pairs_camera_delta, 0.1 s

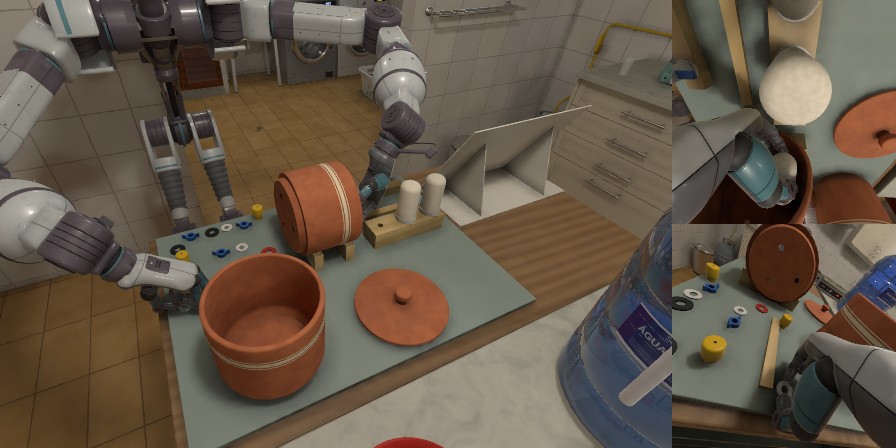R -317 176 779, -2 77 64, 98 -10 15, 11, tips 24 35 133, 26 78 136, 9 54 82. L 40 -26 873, -56 64 -52, 14 -55 -82, 42, tips 21 -27 153, 29 -88 154, 6 -89 154. Base. Camera 656, 2 -77 -64

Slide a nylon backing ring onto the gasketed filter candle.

R: position x=+0 y=-14 z=-12 rotation rx=+0.0 ry=+0.0 rz=+0.0 grip=-11 thumb thumb_x=+0 thumb_y=+3 thumb_z=-1 index index_x=+0 index_y=-4 index_z=-1 middle middle_x=+0 middle_y=+1 middle_z=-1 | L: position x=+0 y=+0 z=+0 rotation rx=-0.1 ry=-0.1 rz=+0.1 grip=-15 thumb thumb_x=+2 thumb_y=-29 thumb_z=-8 index index_x=+0 index_y=+19 index_z=-5 middle middle_x=+1 middle_y=+11 middle_z=-4 | base forward=+0 left=+0 turn_left=+0.0
